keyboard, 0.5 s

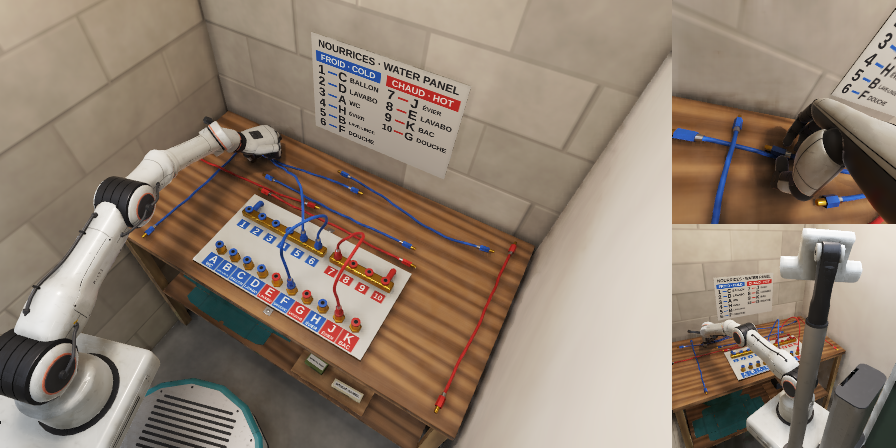R -256 1110 1132, 2 96 28, 82 -17 54, 10, tips 24 44 155, 25 89 157, 9 62 105, -14 57 94, -30 55 85. Base. Camera 1124, 0 80 59, 100 0 0

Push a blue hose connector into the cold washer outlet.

> a1 f1 k1 e1 x8 thumb 1 5 0 index 1 -5 0
